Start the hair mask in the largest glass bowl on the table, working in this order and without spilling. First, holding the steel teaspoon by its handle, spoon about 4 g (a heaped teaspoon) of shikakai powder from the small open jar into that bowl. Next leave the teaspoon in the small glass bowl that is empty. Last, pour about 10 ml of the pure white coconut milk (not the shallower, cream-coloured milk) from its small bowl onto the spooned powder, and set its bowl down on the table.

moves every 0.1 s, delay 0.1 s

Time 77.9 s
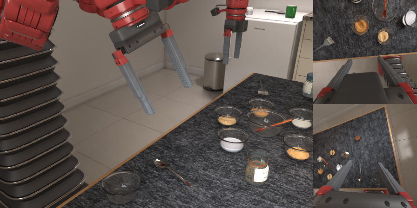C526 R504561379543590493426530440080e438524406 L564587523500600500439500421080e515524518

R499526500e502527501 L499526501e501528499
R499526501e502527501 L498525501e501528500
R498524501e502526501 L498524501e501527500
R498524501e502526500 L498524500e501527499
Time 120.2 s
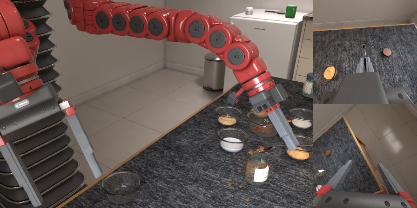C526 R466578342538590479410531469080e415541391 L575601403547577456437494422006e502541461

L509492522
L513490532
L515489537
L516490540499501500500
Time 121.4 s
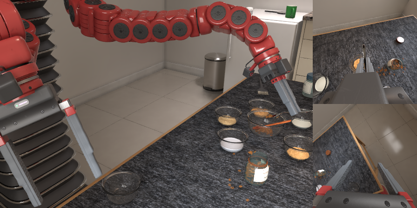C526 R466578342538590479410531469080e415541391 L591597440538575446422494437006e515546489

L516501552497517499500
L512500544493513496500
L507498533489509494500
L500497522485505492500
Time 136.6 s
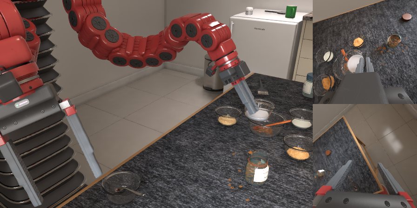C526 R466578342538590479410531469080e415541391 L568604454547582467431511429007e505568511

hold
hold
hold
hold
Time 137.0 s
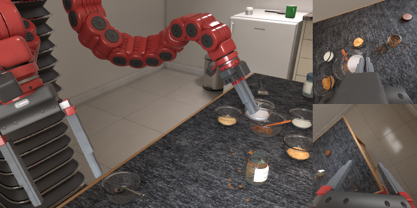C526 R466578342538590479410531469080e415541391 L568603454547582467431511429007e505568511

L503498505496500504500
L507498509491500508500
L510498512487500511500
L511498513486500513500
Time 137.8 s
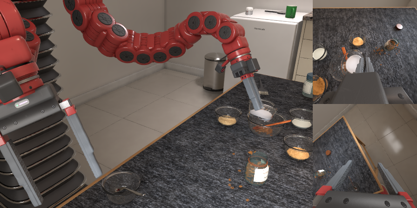C526 R466578342538590479410531469080e415541391 L573603459530581449432481429007e512567518

L505501509487500512500
L505502510488500512500
L504501508490500510500
L503500506491500508500
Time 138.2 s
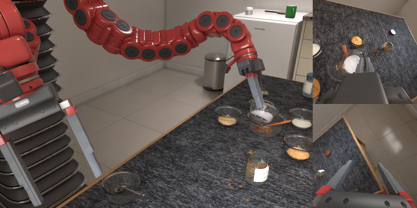C526 R466578342538590479410531469080e415541391 L575604462519575437436461434007e517567523

L502499505493500507500
L502498504494500506500e508493500
L502498503494500506500e507492499
L502497502494499505500
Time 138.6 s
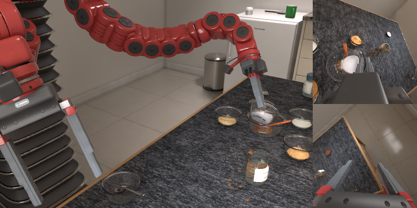C526 R466578342538590479410531469080e415541391 L576605464513571431439450438007e520566525

L501498502496499504500
hold
L499498502
hold
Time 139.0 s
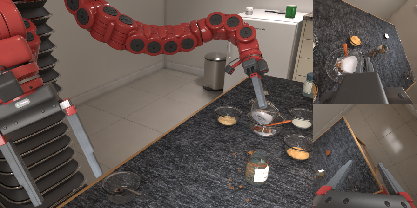C526 R466578342538590479410531469080e415541391 L577605464510569428442445440007e522564525

hold
L499498500500500499500
L497498498504500496500
L495497496508500492500
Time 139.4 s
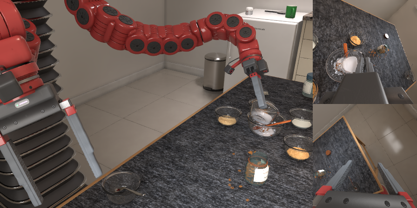C526 R466578342538590479410531469080e415541391 L577605464511569428442446440007e522564525

L494496494511500489500
L493496493512500488500
L493495492512501487500
L492497493513500487500
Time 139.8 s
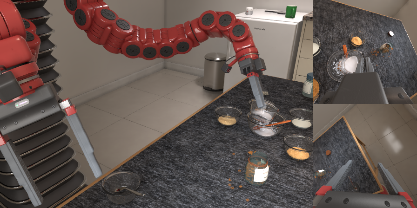C526 R466578342538590479410531469080e415541391 L575604462519575437436461434007e518566523

L492497493513500487500
L491497491512500488500
L490497491512500488500
L490498491512500488500
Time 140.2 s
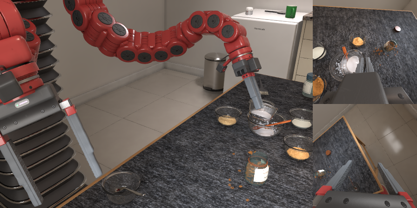C526 R466578342538590479410531469080e415541391 L573603460530580448432480429007e513567520

L489498490512501488500
L489498490512501488500
L490498491511500489500
L491499492510500490500
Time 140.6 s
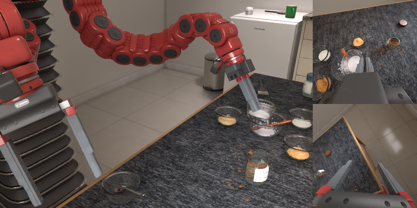C526 R466578342538590479410531469080e415541391 L570603456541582460430500428007e509567515

L493498494507500493500
hold
hold
hold
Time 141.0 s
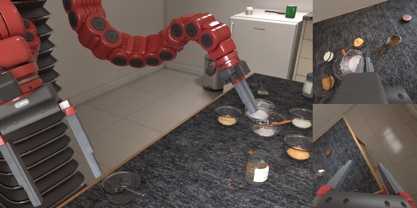C526 R466578342538590479410531469080e415541391 L568603454547581466431510428007e505568511

hold
hold
hold
hold
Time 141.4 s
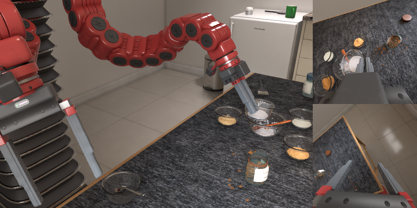C526 R466578342538590479410531469080e415541391 L568603454547581466431510428007e505568511

hold
hold
hold
hold
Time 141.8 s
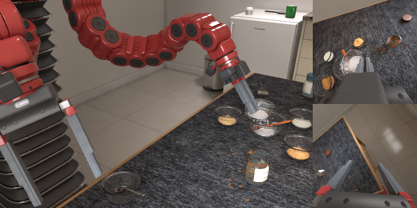C526 R466578342538590479410531469080e415541391 L568603454547581466431510428007e505568511

hold
hold
hold
hold
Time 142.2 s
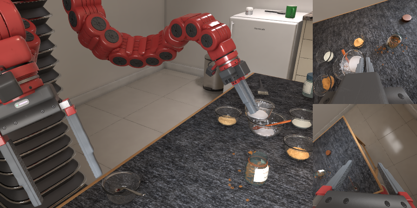C526 R466578342538590479410531469080e415541391 L568603454547581466431510428007e505568511

hold
hold
hold
hold
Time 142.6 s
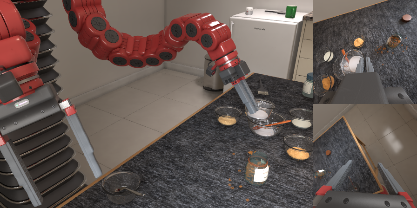C526 R466578342538590479410531469080e415541391 L568603454547581466431510428007e505568511

hold
hold
hold
hold
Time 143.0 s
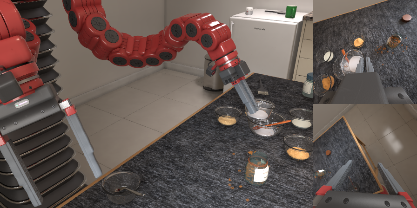C526 R466578342538590479410531469080e415541391 L568603454547581466431510428007e505568511

hold
hold
hold
hold
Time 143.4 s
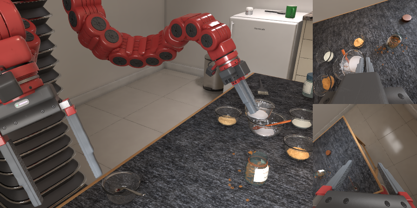C526 R466578342538590479410531469080e415541391 L568603454547581466431510428007e505568511

hold
hold
hold
hold
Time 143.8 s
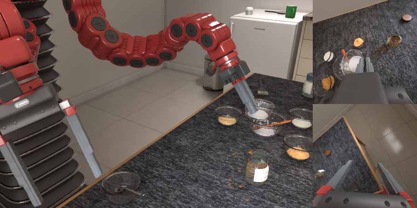C526 R466578342538590479410531469080e415541391 L568603454547581466431510428007e505568511

hold
hold
hold
hold
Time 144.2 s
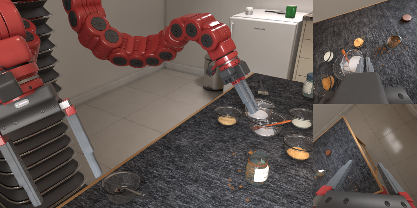C526 R466578342538590479410531469080e415541391 L568603454547581466431510428007e505568511

hold
hold
L489501497502502497500
L478503492505505494500
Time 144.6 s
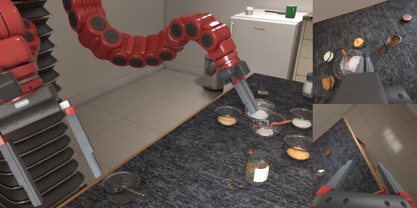C526 R466578342538590479410531469080e415541391 L568603454547581466431510429007e505568511

L465507486508508491500
L456509482510511490500
L454514480510511489500e476513494
L456520481509511490500
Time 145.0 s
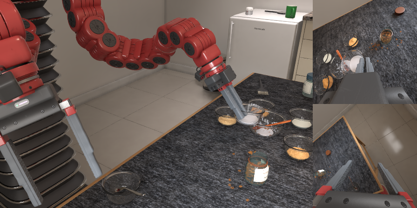C526 R466578342538590479410531469080e415541391 L557606450553579469427524436007e500571511

L468530487507508493500
L480536492504505496500
L490537497
L496532500
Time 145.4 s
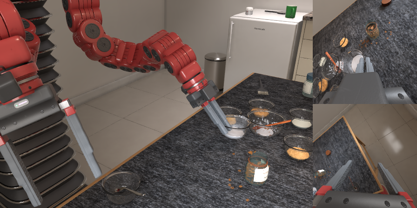C526 R466578342538590479410531469080e415541391 L547616445556577470424534445007e493577510

L498525501500501499500
L499518502
L499510502
L500504501500500500523
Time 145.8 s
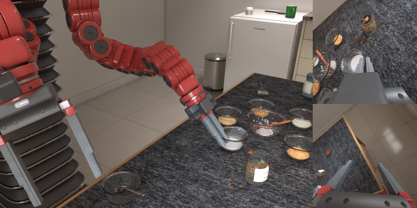C526 R466578342538590479410531469080e415541391 L547625445556577470424534445007e490582511

hold
hold
hold
L499499501
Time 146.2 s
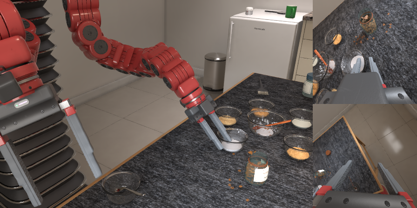C526 R466578342538590479410531469080e415541391 L547625445556577470424534445029e490583511

hold
hold
hold
L493490504
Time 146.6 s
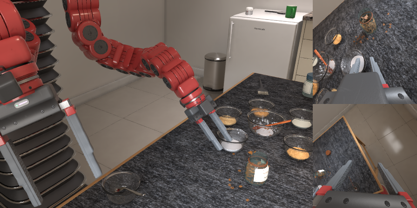C526 R466578342538590479410531469080e415541391 L547626445556577470424534445030e490583511

L486480507
L480469511499500499500
L477461513498500498500
L480453512496500495500e500483516
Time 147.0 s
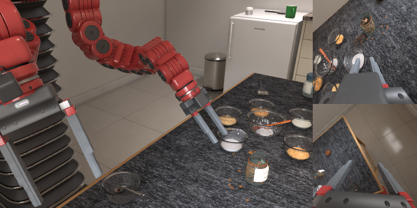C526 R466578342538590479410531469080e415541391 L542619447557577470424534445030e490581513

L484449510494499493500e500483515
L489452506493500492500
L493461505494500493500
L497475503
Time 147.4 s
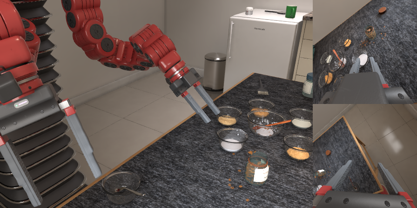C526 R466578342538590479410531469080e415541391 L537604450562570465427537443030e490576518

hold
hold
hold
hold
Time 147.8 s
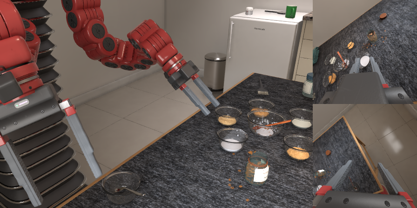C526 R466578342538590479410531469080e416541391 L537599450564567463428537442030e490575520

hold
hold
hold
hold
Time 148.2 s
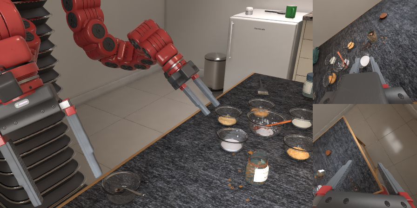C526 R466578342538590479410531469080e416541391 L537600450564568463428537442030e490575520

hold
hold
hold
hold
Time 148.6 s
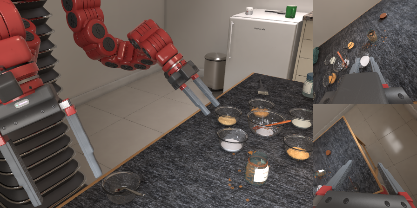C526 R466578342538590479410531469080e416541391 L537600450564568463428537442030e490575520

hold
hold
hold
hold
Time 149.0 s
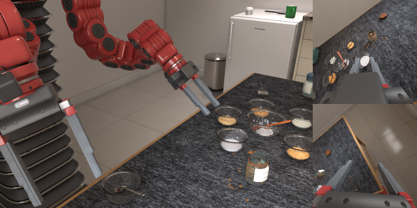C526 R466578342538590479410531469080e416541391 L537600450564568463428537442030e490575520

done
